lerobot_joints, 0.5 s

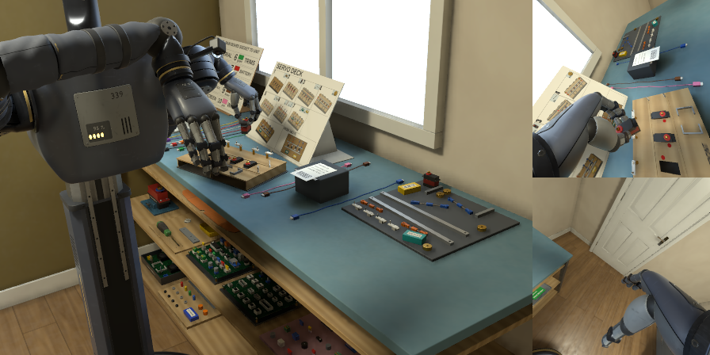R joints 113 8 -86 108 78 -96 99, 435 72 1168, 0 0 -100, 100 0 0, 96, tips 15 -12 123, 21 106 124, 4 106 125, -13 107 122, -28 104 102. L joints -52 -2 127 89 83 -102 -63, -249 538 966, 0 1 -100, -75 -66 0, 16, tips 15 -31 124, 23 -61 126, 6 -62 125, -10 -43 56, -22 -42 51. Torso joints 728. Base. Camera 1332 -340 1544, -79 47 -40, 53 85 -5
{"right_j1.pos": 113.0, "right_j2.pos": 7.8, "right_j3.pos": -86.0, "right_j4.pos": 108.4, "right_j5.pos": 77.5, "right_j6.pos": -96.3, "right_j7.pos": 99.4, "right_grip.pos": 100, "right_thumb_x.pos": 14.9, "right_thumb_y.pos": -12.0, "right_thumb_z.pos": 123.1, "right_index_x.pos": 21.1, "right_index_y.pos": 105.6, "right_index_z.pos": 124.2, "right_middle_x.pos": 3.9, "right_middle_y.pos": 106.3, "right_middle_z.pos": 125.3, "right_ring_x.pos": -12.6, "right_ring_y.pos": 106.7, "right_ring_z.pos": 121.6, "right_little_x.pos": -28.2, "right_little_y.pos": 104.4, "right_little_z.pos": 102.2, "left_j1.pos": -52.2, "left_j2.pos": -1.5, "left_j3.pos": 126.6, "left_j4.pos": 88.8, "left_j5.pos": 82.8, "left_j6.pos": -102.4, "left_j7.pos": -62.6, "left_grip.pos": 16, "left_thumb_x.pos": 15.1, "left_thumb_y.pos": -30.8, "left_thumb_z.pos": 124.4, "left_index_x.pos": 23.3, "left_index_y.pos": -61.1, "left_index_z.pos": 125.8, "left_middle_x.pos": 6.5, "left_middle_y.pos": -61.5, "left_middle_z.pos": 125.1, "left_ring_x.pos": -10.1, "left_ring_y.pos": -43.2, "left_ring_z.pos": 55.8, "left_little_x.pos": -21.9, "left_little_y.pos": -41.6, "left_little_z.pos": 51.2, "t1.pos": 727.7, "forward.pos": 0.0, "left.pos": 0.0, "turn_left.pos": 0.0}

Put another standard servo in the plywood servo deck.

{"right_j1.pos": 113.1, "right_j2.pos": 7.8, "right_j3.pos": -85.9, "right_j4.pos": 108.3, "right_j5.pos": 77.5, "right_j6.pos": -96.3, "right_j7.pos": 99.3, "right_grip.pos": 100, "right_thumb_x.pos": 14.9, "right_thumb_y.pos": -12.0, "right_thumb_z.pos": 123.1, "right_index_x.pos": 21.1, "right_index_y.pos": 105.6, "right_index_z.pos": 124.3, "right_middle_x.pos": 3.9, "right_middle_y.pos": 106.3, "right_middle_z.pos": 125.3, "right_ring_x.pos": -12.6, "right_ring_y.pos": 106.7, "right_ring_z.pos": 121.6, "right_little_x.pos": -28.2, "right_little_y.pos": 104.3, "right_little_z.pos": 102.2, "left_j1.pos": -54.0, "left_j2.pos": -2.1, "left_j3.pos": 126.2, "left_j4.pos": 73.4, "left_j5.pos": 82.2, "left_j6.pos": -114.6, "left_j7.pos": -96.8, "left_grip.pos": 1, "left_thumb_x.pos": 16.2, "left_thumb_y.pos": -42.6, "left_thumb_z.pos": 121.3, "left_index_x.pos": 22.3, "left_index_y.pos": -54.8, "left_index_z.pos": 123.8, "left_middle_x.pos": 5.8, "left_middle_y.pos": -56.4, "left_middle_z.pos": 122.8, "left_ring_x.pos": -10.4, "left_ring_y.pos": -42.7, "left_ring_z.pos": 55.9, "left_little_x.pos": -21.4, "left_little_y.pos": -41.2, "left_little_z.pos": 51.6, "t1.pos": 727.1, "forward.pos": -0.3, "left.pos": 0.0, "turn_left.pos": 0.0}
